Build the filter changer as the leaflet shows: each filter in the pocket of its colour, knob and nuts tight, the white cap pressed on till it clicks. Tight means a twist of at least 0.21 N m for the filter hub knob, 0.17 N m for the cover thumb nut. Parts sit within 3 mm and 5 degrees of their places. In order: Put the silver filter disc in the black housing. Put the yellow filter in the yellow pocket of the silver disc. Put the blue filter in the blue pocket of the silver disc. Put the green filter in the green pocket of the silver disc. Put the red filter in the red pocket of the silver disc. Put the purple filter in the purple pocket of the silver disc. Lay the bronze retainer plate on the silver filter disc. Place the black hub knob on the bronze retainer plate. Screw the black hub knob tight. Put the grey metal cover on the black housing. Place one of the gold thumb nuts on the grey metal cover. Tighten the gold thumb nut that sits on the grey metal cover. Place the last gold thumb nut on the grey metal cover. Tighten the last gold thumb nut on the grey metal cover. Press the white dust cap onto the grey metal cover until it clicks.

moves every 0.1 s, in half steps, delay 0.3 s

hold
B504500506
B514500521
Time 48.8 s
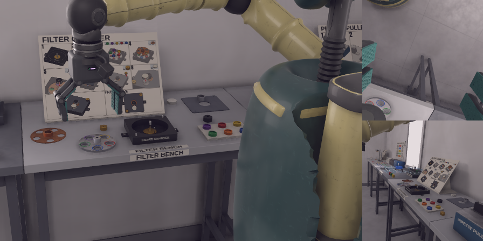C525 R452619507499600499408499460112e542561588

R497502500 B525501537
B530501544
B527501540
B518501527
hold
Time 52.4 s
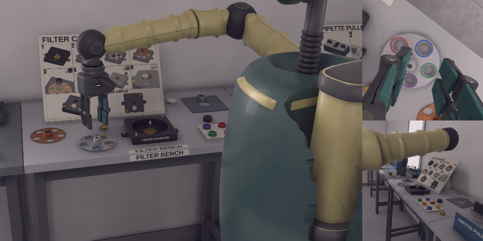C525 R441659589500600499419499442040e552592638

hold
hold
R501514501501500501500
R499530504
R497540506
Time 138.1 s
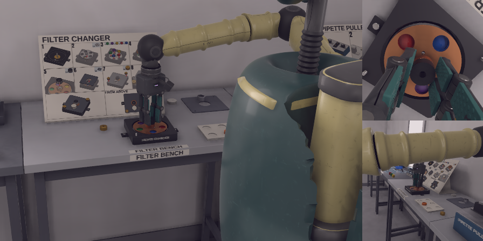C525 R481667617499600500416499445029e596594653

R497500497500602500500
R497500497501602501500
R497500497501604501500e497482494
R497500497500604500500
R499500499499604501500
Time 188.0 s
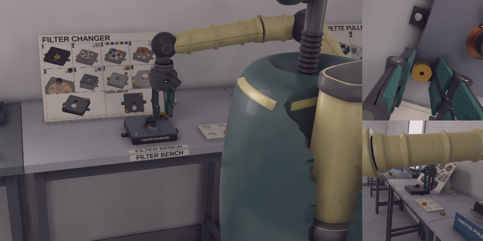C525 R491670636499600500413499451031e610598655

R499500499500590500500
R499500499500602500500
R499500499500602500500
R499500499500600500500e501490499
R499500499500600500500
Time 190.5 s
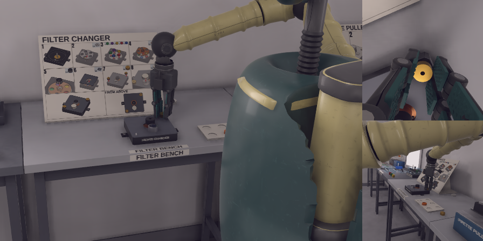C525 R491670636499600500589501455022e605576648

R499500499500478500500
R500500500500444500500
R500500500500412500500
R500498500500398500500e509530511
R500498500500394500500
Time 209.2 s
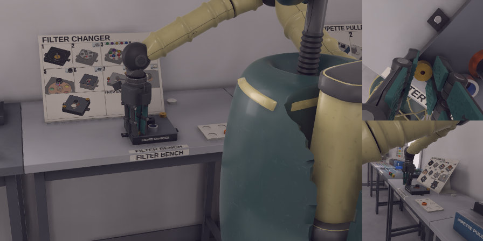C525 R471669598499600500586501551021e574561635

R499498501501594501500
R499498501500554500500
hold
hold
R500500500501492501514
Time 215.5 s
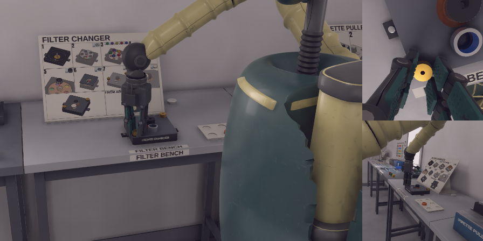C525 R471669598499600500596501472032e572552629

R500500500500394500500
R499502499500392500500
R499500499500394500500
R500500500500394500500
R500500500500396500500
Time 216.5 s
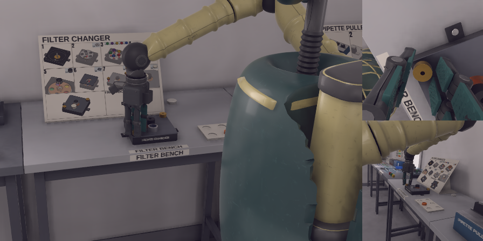C525 R471669598499600500517500599031e577572642

R500500500500394500500
R499502499500394500500
R499500499501394499500
R501500499501394499500
R500500500500394500500
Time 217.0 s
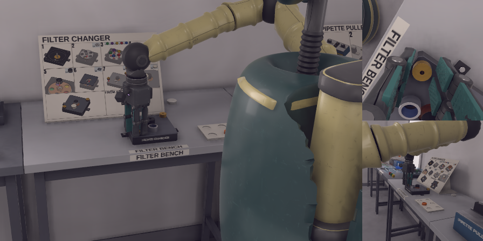C525 R471669598499600500420499560031e578581645

R500500500499396499500e502532510
R500500500500400497500
R500500500501400499500
R499500499500406500488
R500500500500444500500
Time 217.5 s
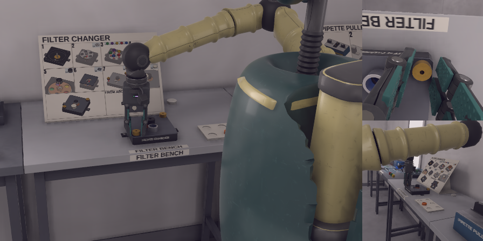C525 R471669598499600500403499476031e579588648

R500500500500496500500
R499500499500546500500
R499500499500582500500e500488497
R499500499500598500500
R499500499501602501500
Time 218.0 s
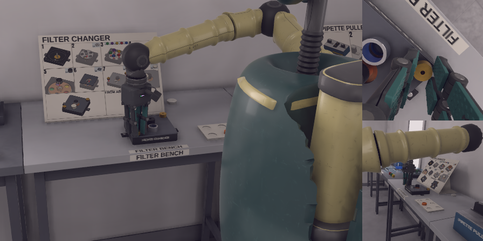C525 R471669598499600500419500442022e579590648

R499500499501602501500
R499500499500604500500
R499500499499606501500e497478492
R499500499500606503500
R499500499501608501500
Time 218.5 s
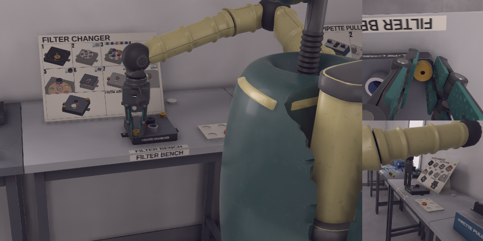C525 R471669598500600500405500531022e578583646

R499500499501608501500
R499500499501604501500
R497500500500606500500e495474487
R497500500500606500500
R497500500501604501500
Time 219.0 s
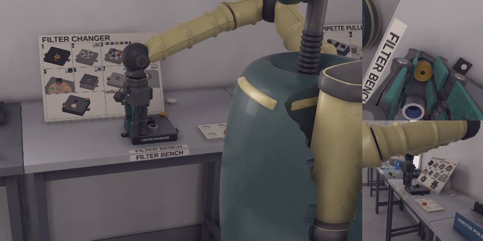C525 R471669598499600500465499594022e577575643

R497498500501606501500
R497498500501606501500
R497498500501606501500
R499498501501606501500
R499498501501606501500e490460475
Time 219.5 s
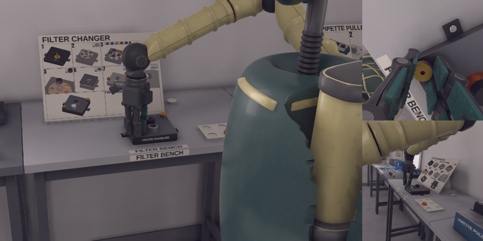C525 R471669598499600500568500573022e575566638

R499498501501608501500
R500498500501606501500
R500498500501574499500
R499498501501528499500
hold
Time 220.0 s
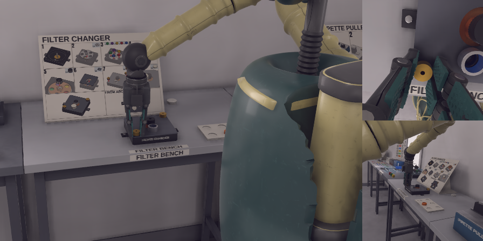C525 R471670598499600500598501482022e573555631

hold
R500500500500500500500
hold
hold
hold
R500500500500492500514
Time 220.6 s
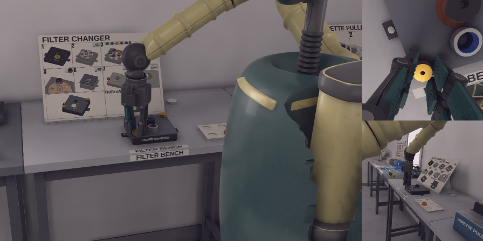C525 R471670598499600500595501469022e572553629

R500498500500478500509
R500498500500442500500
R500498500500408500500
R500498500500394500500
R499500501500394500500
R500500500500394500500
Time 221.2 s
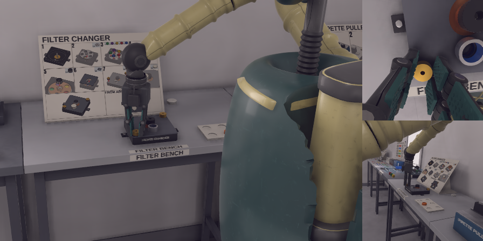C525 R471669598499600500599501510022e573558633

R499502499500394500500
R499500499499396499500
R500500500499396499500
R500500500500394500500
R501502499500394500500e507542519
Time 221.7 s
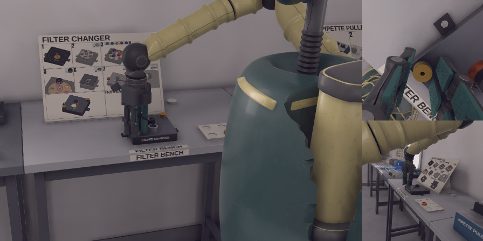C525 R471669598499600500536500593031e576569640

R500500497500396500500
R499500499500396500500
R500500500501394499500
R500500500501394499500
R500500500499394499500
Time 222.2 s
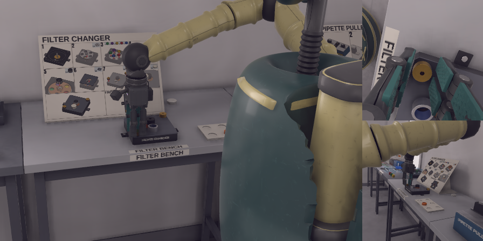C525 R471669598499600500449499586031e578579644

R499500499499394499500
R500500500500396500500e500530508
R499500499500398500500
R500502500500398500500
R500500500501400499500
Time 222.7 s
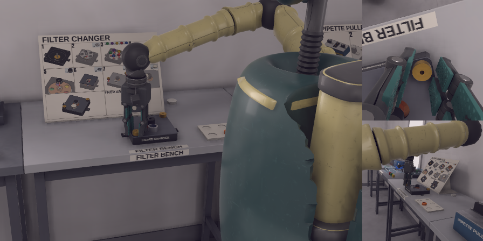C525 R471669598499600500400499505031e579586647

R501500499501404499488e502524507
R499500499500444500500
R500500500500496500500
R499500499500546500500
R499500499500582500500
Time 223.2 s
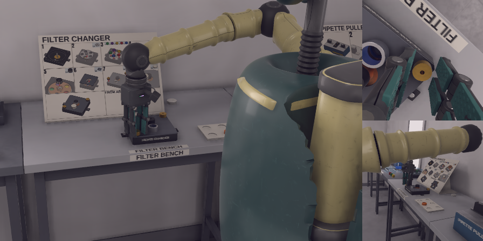C525 R471669598499600500428500431022e579592649

R499500499500598500500
R499500499501602501500
R499500499501602501500e500480494
R499500499500604503500
R499500499499606501500
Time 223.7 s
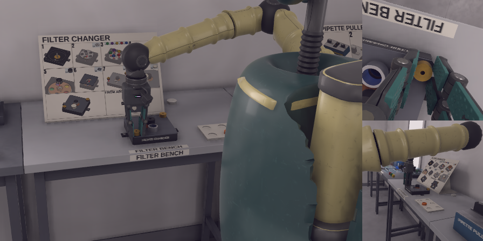C525 R471669598499600501400500493022e578587647

R499500499500608500500
R499500499501606501500
R499500499501606501500
R499500499501606501500
R497500500500606500500e497472489
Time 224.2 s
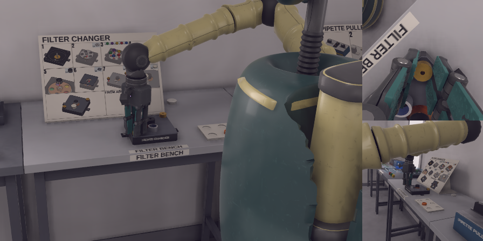C525 R471669598499600500448499585022e578580645

R497500500500606500500
R497500500501606501500
R499500499501606501500
R499498499501604501500
R499498499501606501500
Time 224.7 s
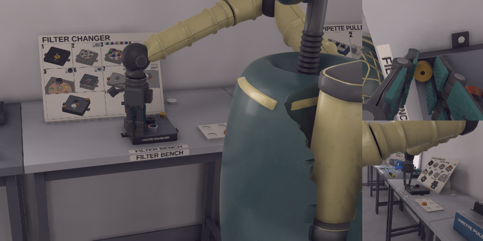C525 R471670598500600500535500594022e576571641

R500498500501606501500e492466479
R500498500500606500500
R500498500500606500500
R499498499501606501500
R500498500503574500500
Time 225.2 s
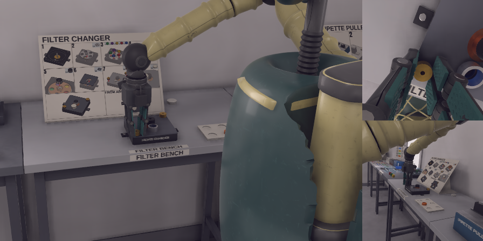C525 R471670598499600500599501513022e574561635

R500498500501530499500
R499498501500506500500
hold
R500498500500498500515
R500498500500492500509
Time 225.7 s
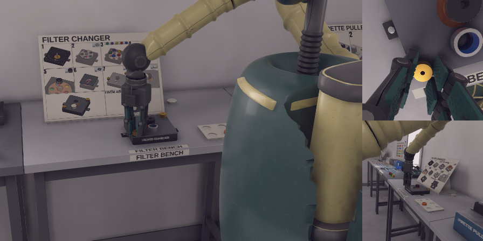C525 R471670598499600501595501469022e572554630

R500498500500484500500
R500500500500452500500
R499502499500414500500
R500502500500396500500
R500500500500394500500
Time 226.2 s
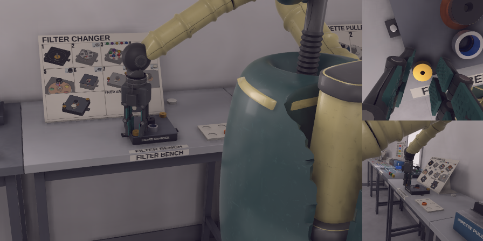C525 R471669598499600500599501487031e573556632

R500500500500396500500
R499500499500396500500
R500500500500394500500
R500502500501394499500
R499500499501394499500
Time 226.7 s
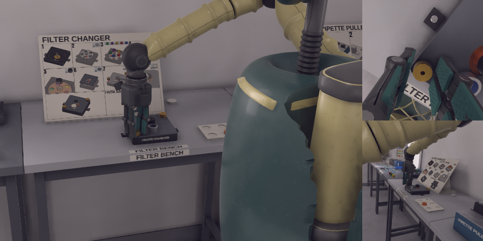C525 R471669598499600500565501576031e576567639

R499500499499396499500e505540518
R500500500499396499500
R501502501500396500500
R500500500500396500500
R499500499500394500500
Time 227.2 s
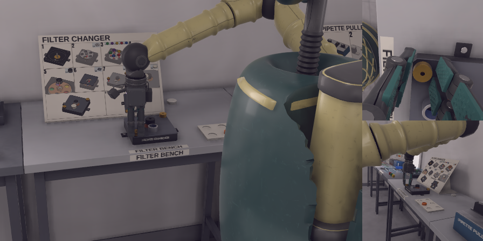C525 R471669598499600500471500596031e577577644

R499500499501396499500e501534511
R500500497500398500500
R500500500500398500500
R500500500500400500500
R500500500501400499500
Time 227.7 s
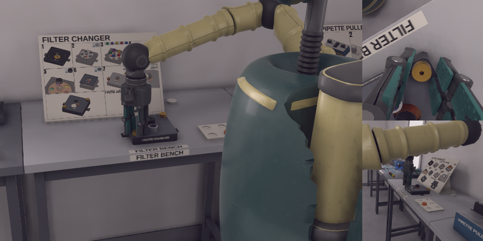C525 R471669598499600500404499528031e579586647

R500500500501400499500
R500500500500400500488
R500500500500430500500
R501500499500478500500
R500500497500532500500e500500500
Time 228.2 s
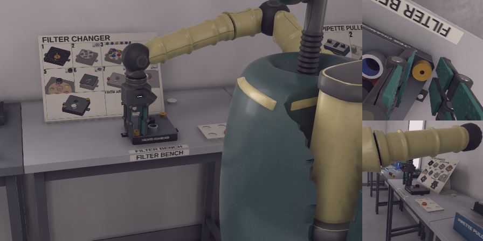C525 R471669598499600500425499434028e579591649

R499500499500574500500
R499500499500594500500
R499500499500602500500
R499500499500600500500
R499500499500602500500e497482494
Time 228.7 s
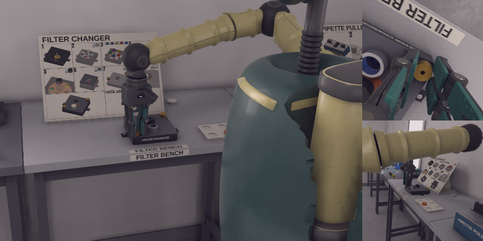C525 R471670598499600500403499478022e579589648

R499500499500602500500
R499500499499604501500
R499500499500604503500
R499500499501606501500
R499500499500606500500
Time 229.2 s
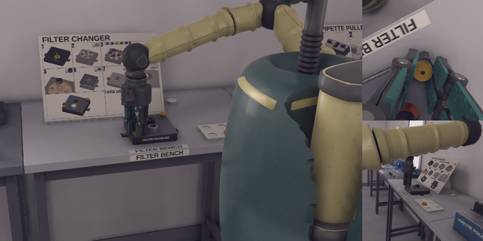C525 R471670598499600500426499567022e578583646

R497500500500606500500
R497500500501606501500e495472487
R497500500501606501500
R497500500501606501500
R497500500501606501500
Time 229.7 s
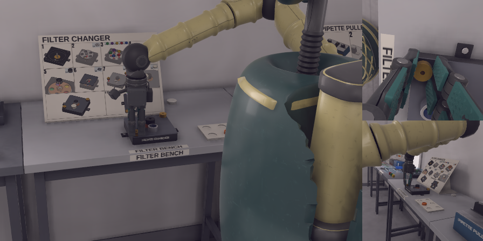C525 R471670598499600500516500599022e577575643

R497498500501604501500
R497498500500606500500
R499498501500606500500
R499498501501606501500
R500498500501606501500
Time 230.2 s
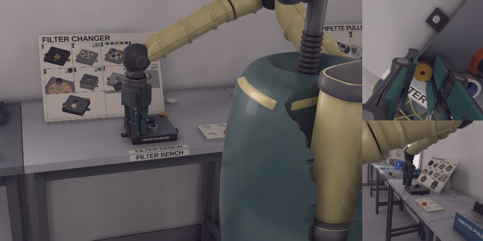C525 R471670598500600500587500549022e575565637

R500498500501590501500e489464474
R500498500501548499500
hold
hold
R500498500501500501500
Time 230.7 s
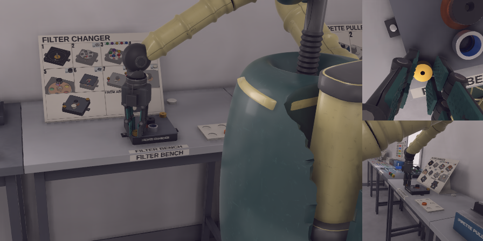C525 R471670598500600500595500470022e572555631

hold
R500498500500496500514
R499498501500490500509
R500500500500470500500
R499500499500434500500
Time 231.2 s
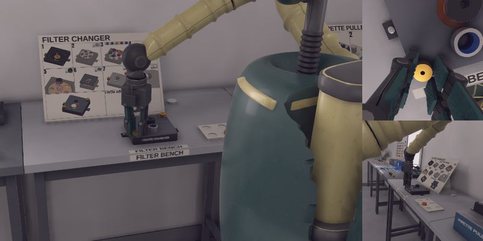C525 R471670598499600500596501471024e572555631

R499502499500406500500
R500502500500398500500
R501500499500396500500
R500498500500394500500
R500500500501394499500
